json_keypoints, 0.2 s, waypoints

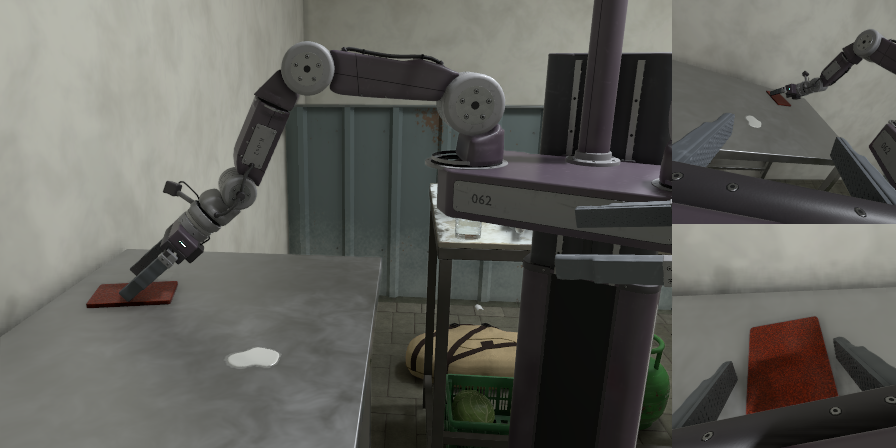R 445 -671 912, 55 -53 -64, -69 -72 0, 110. L 398 94 1120, 8 -98 -17, -98 -11 19, 110. Camera 1042 239 1318, -77 -57 -28, -59 81 -1
{"right": {"points": [378.4, -606.9, 988.9, 490.1, -623.8, 912.3, 399.9, -717.5, 911.9]}, "left": {"points": [388.5, 211.6, 1140.2, 334.4, 86.6, 1132.6, 461.2, 100.8, 1107.6]}}

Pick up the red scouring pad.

{"right": {"points": [377.9, -607.3, 975.2, 489.6, -624.5, 898.7, 399.4, -718.1, 898.5]}, "left": {"points": [388.0, 211.9, 1140.2, 333.9, 86.8, 1132.7, 460.7, 101.0, 1107.8]}}
